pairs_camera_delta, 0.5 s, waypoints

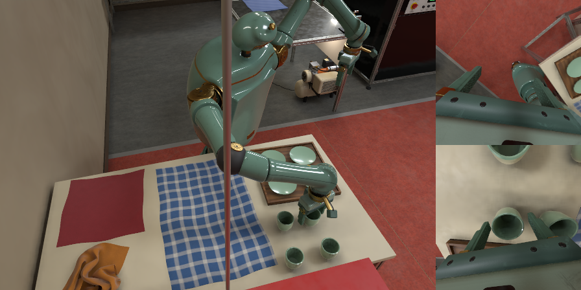R 328 248 1080, 3 72 70, -88 35 -32, 80. L 563 -303 1372, 3 72 69, -64 54 -55, 110. Base. Camera 1774, -2 -72 -69

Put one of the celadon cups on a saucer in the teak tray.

R: position x=+0 y=+0 z=+0 rotation rx=-0.2 ry=+0.1 rz=-0.1 grip=-34 | L: position x=+0 y=+0 z=+0 | base forward=+0 left=+0 turn_left=+0.0
